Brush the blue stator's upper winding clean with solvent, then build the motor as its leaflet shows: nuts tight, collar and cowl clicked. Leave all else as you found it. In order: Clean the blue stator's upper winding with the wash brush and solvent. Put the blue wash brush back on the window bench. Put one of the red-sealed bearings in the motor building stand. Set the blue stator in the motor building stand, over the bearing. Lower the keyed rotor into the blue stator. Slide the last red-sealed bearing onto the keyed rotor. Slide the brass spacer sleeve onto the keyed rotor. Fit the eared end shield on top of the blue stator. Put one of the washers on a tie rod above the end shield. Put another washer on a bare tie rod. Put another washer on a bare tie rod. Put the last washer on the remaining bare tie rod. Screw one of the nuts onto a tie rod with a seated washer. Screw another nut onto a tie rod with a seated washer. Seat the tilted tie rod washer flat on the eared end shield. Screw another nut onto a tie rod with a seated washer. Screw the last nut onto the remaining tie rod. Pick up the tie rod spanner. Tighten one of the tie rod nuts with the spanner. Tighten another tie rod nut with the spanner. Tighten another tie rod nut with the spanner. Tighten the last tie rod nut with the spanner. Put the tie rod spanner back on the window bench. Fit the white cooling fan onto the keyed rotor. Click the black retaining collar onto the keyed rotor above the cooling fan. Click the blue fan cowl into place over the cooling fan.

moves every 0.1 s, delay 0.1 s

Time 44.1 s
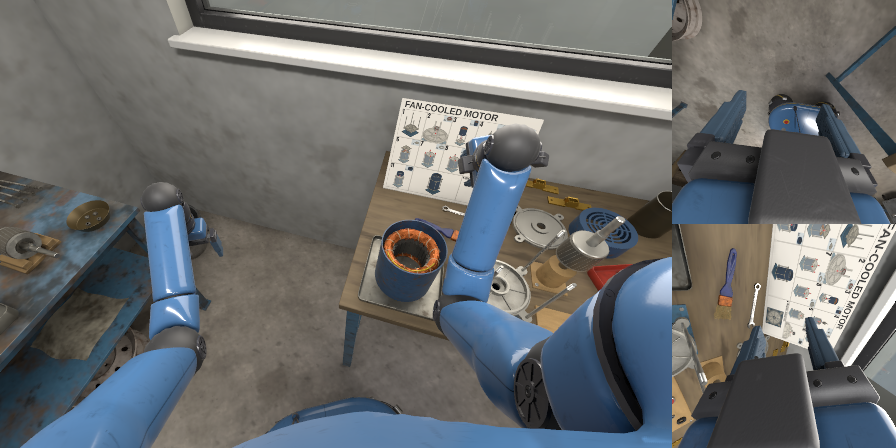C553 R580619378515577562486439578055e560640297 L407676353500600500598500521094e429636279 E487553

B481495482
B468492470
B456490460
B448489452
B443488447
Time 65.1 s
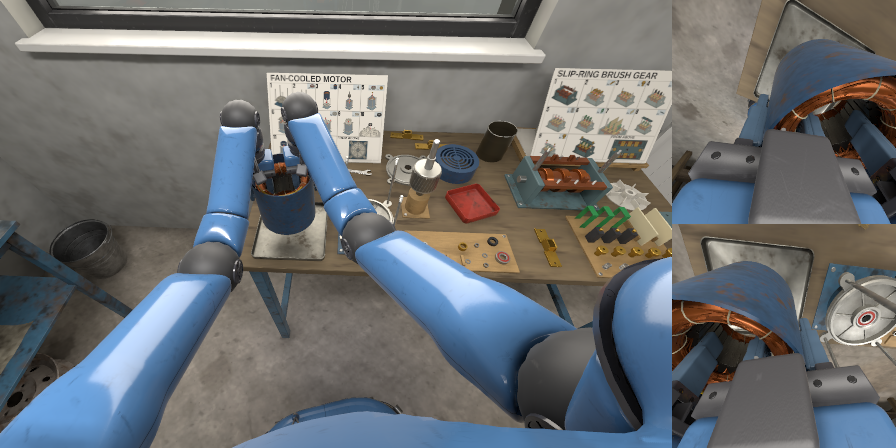C553 R480647388499600497597501523041e516608318 L451647382500600499598500521041e448609303 E487553

hold
hold
R500483496 L502483495
R500480496e497492501 L502480495e501491503
R500475495e497487501 L502474494e501486503
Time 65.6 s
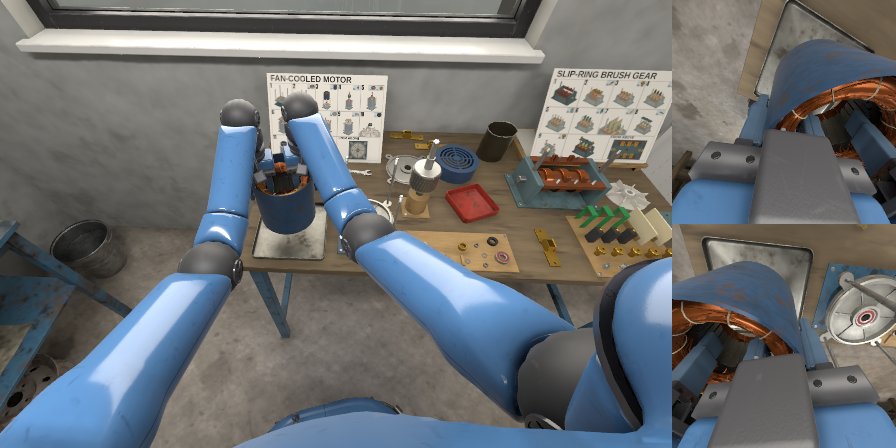C553 R481647388499600498597501523041e516609319 L451647382500600499598500521041e448609303 E487553

R500468495e497481501 L502467494e501480503
R500463494e497477502 L502462493e501475504
R501458495e497474502 L503457494e501472504
R501457495e497473502 L503457494e501472504
R500459495e497474502 L502459494e501472504
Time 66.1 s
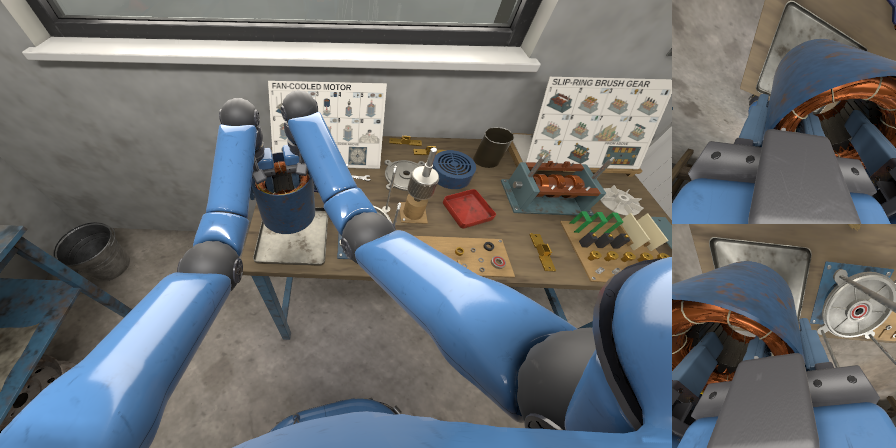C553 R480646388499600498597501523041e516608319 L451646382500600499598500521041e448608303 E487553

R500462495e497474501 L502462494e501473503
R500462496e497474502 L502461494e501472504
R500463495e497475502 L502462494e501473504
R501463495e497475501 L503462494e501474504
R501463495e497475501 L503462494e501474503
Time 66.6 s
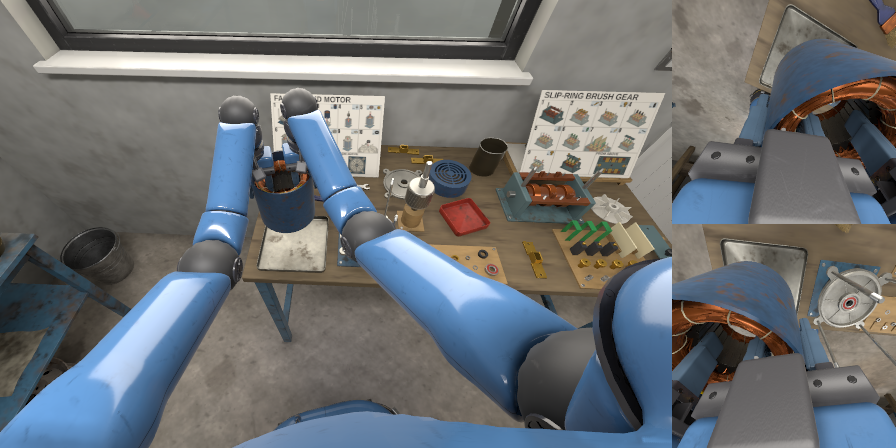C553 R480645388499600498597501523041e515608319 L451645382500600499598500521041e448608303 E487553

R501462495e497475502 L503462494e501473504
R501463495e497475501 L502462494e501474503
R500464494e497476501 L502463493e501474503
R500464494e497475501 L502463493e501474503
R501463494e497475501 L502462493e501473503
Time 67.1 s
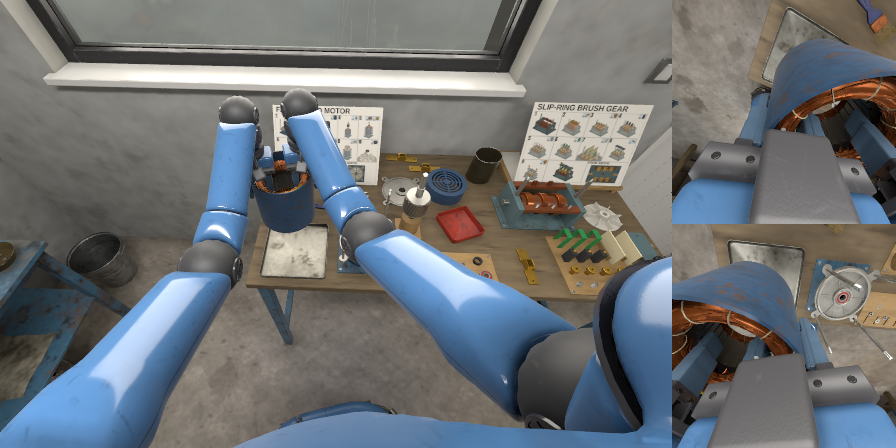C553 R480645388499600498597501523041e515608319 L451646382500600499598500521041e448608303 E487553

R501461494e497474502 L503460493e501472504
R501462494e497474502 L503462493e501473503
R501467494e498476501 L503467493e501475502
R501474494e498482500 L503474493e501481502
L502480493
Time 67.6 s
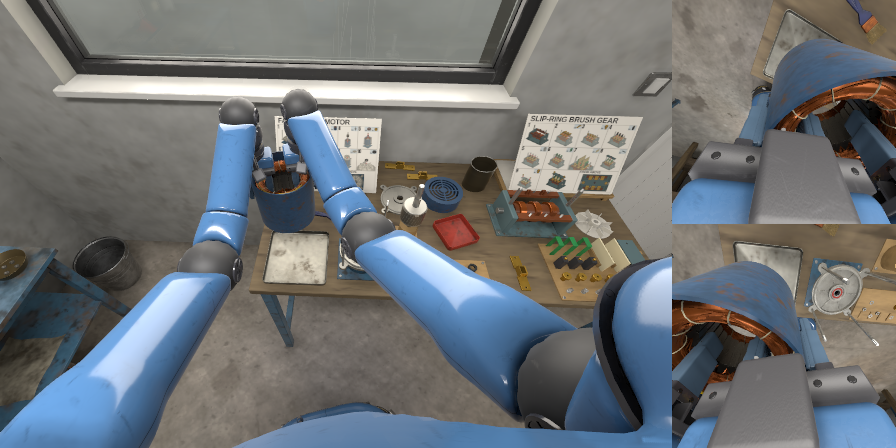C553 R480646389499600498597501523041e516608318 L451646382500600500598500521041e448609303 E487553

L502483493
hold
hold
hold
B500499499
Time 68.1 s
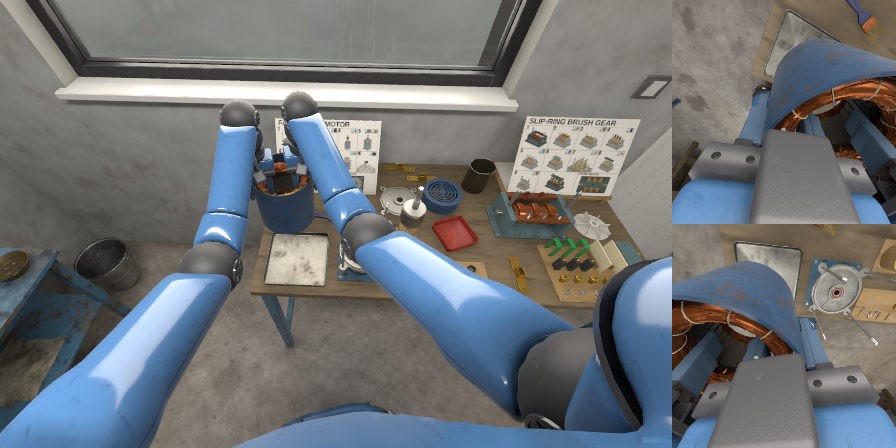C553 R480647388499600498597501523041e516609318 L451647382500600499598500521041e448609303 E487553

B498496490
B494492473
B490487456
R510483493 B487483445
B485481440
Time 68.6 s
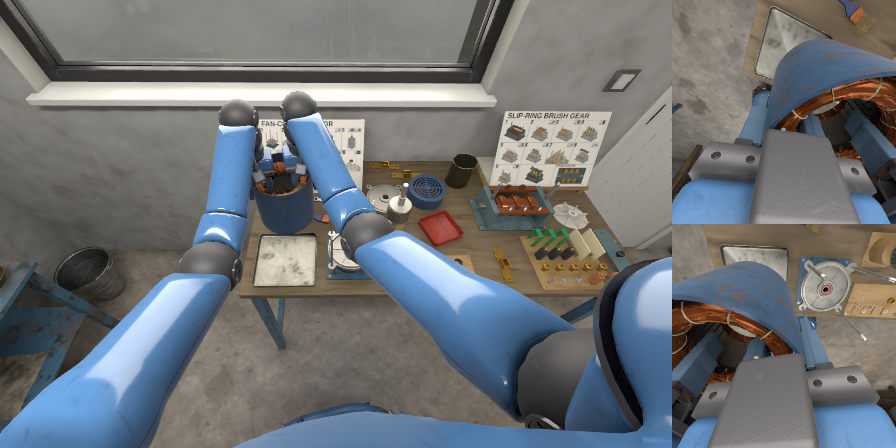C553 R481647388500600498597500523041e519608318 L451648382501600499598499521041e451609303 E487553

B486482442
B488485452
B492490467
B496496486
hold
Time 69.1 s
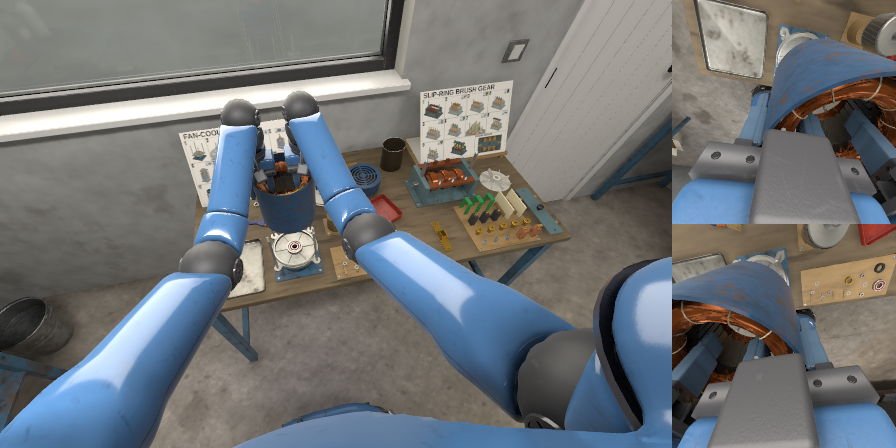C553 R480647389499600498597502523041e511609318 L450647382499600499598501521041e444609303 E487553

hold
hold
hold
hold
hold
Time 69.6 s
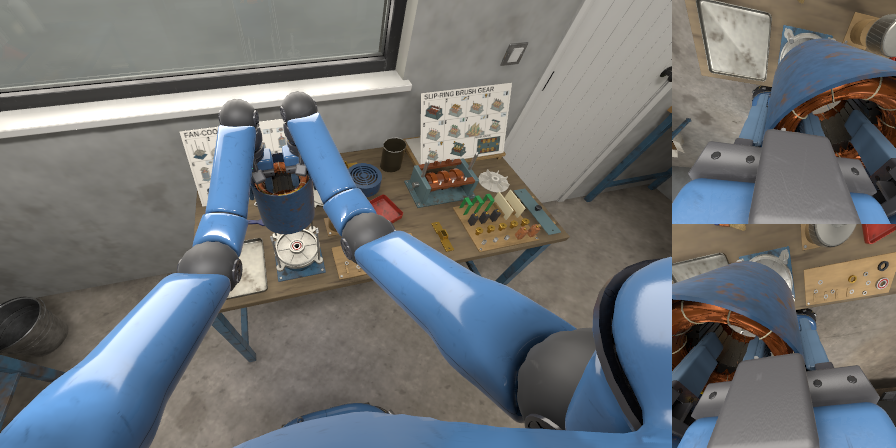C553 R481647388500600498597500523041e518608318 L451648382501600499598499521041e451609303 E487553

hold
hold
hold
R491486493501500499500 L491486493501500500500 B500500500
R488486495 L488486495
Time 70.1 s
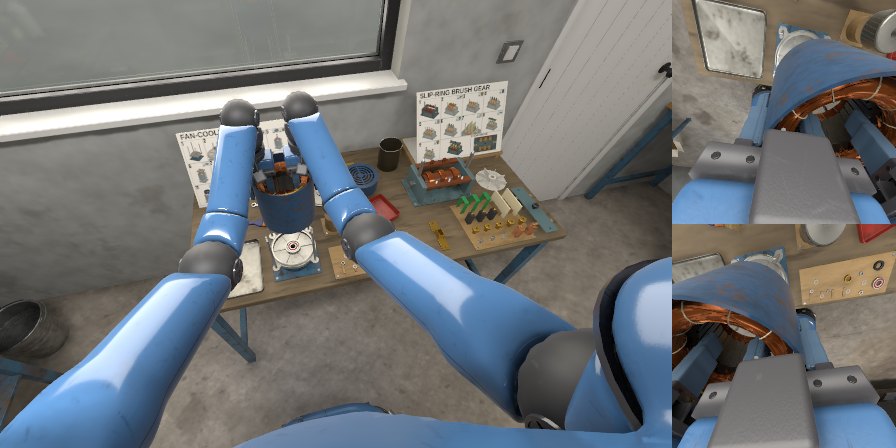C553 R480647389499600498597501523041e515609319 L450647382500600500598500521041e447609303 E487553

R494485495 L494484495
L501482494
hold
R504483492
hold
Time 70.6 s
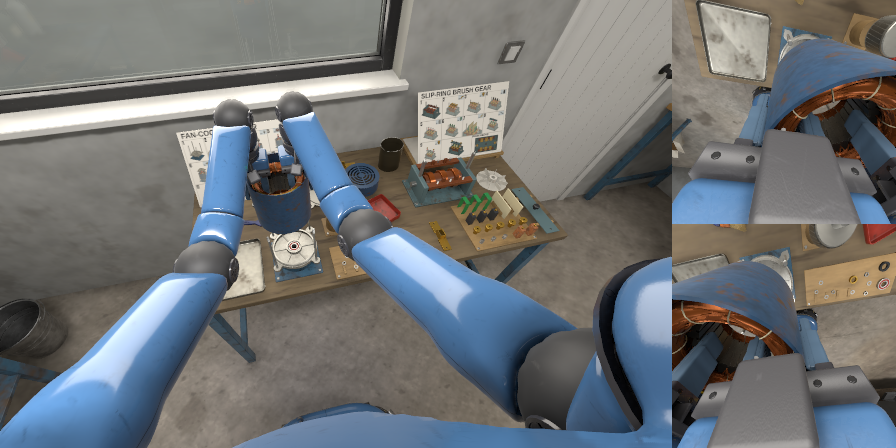C553 R478647389499600498597501523041e514607318 L448648382501600500598499521041e447609303 E487553

hold
hold
R500487493e499499502 L500487493e500498503
R501493493e499505502 L501492493e500503503
R503499493e499511502 L502498493e500510503
